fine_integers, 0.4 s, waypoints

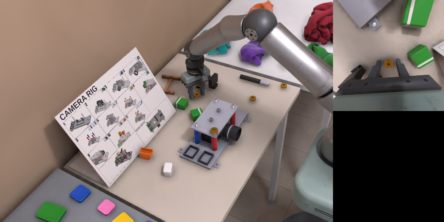R 641 -89 14, 0 0 -100, 50 87 0, 42. Base. Camera -24 941 1063, 47 -57 -68, -83 -55 -10
64126,-8863,1409,8061,30339,-30,4248,0,0,0

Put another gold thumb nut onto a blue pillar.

64103,-8860,1327,8061,30336,-30,1548,2,1,1
